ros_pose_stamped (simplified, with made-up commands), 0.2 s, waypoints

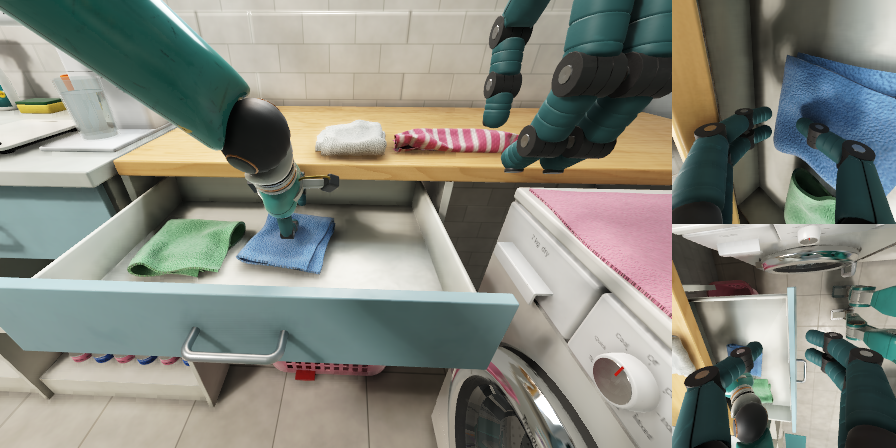R 391 -120 1015, 14 0 -99, -99 4 -14, 47, tips 0 -33 146, 12 32 147, -12 32 147. L 642 75 802, 65 -3 -76, -76 3 -65, 26, tips 0 22 144, 12 -21 145, -12 -21 145. Base. Head 0 33. Camera 197 0 1063, 84 0 -54, 0 -100 0
right_pose: {position: {x: 0.3913, y: -0.1202, z: 1.0154}, orientation: {x: -0.690, y: 0.720, z: -0.049, w: 0.053}}
right_gripper: {position: 0.0473}
right_thumb: {thumb_x: 0.0000, thumb_y: -0.0328, thumb_z: 0.1455}
right_index: {index_x: 0.0115, index_y: 0.0317, index_z: 0.1468}
right_middle: {middle_x: -0.0115, middle_y: 0.0315, middle_z: 0.1467}
left_pose: {position: {x: 0.6422, y: 0.0750, z: 0.8016}, orientation: {x: -0.648, y: 0.678, z: -0.252, w: 0.239}}
left_gripper: {position: 0.0262}
left_thumb: {thumb_x: 0.0000, thumb_y: 0.0223, thumb_z: 0.1440}
left_index: {index_x: 0.0115, index_y: -0.0210, index_z: 0.1453}
left_middle: {middle_x: -0.0115, middle_y: -0.0211, middle_z: 0.1451}
base: {forward: 0.0000, left: 0.0000, turn_left: 0.000}
head: {pan: 0.000, tilt: 0.576}

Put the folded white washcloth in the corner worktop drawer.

right_pose: {position: {x: 0.3914, y: -0.1204, z: 1.0153}, orientation: {x: -0.690, y: 0.720, z: -0.049, w: 0.053}}
right_gripper: {position: 0.0476}
right_thumb: {thumb_x: 0.0000, thumb_y: -0.0329, thumb_z: 0.1455}
right_middle: {middle_x: -0.0115, middle_y: 0.0315, middle_z: 0.1464}
left_pose: {position: {x: 0.6431, y: 0.0744, z: 0.8032}, orientation: {x: -0.648, y: 0.676, z: -0.256, w: 0.241}}
left_gripper: {position: 0.0366}
left_thumb: {thumb_x: 0.0000, thumb_y: 0.0277, thumb_z: 0.1457}
left_index: {index_x: 0.0115, index_y: -0.0260, index_z: 0.1463}
left_middle: {middle_x: -0.0115, middle_y: -0.0261, middle_z: 0.1463}
base: {forward: -0.0001, left: 0.0000, turn_left: 0.000}
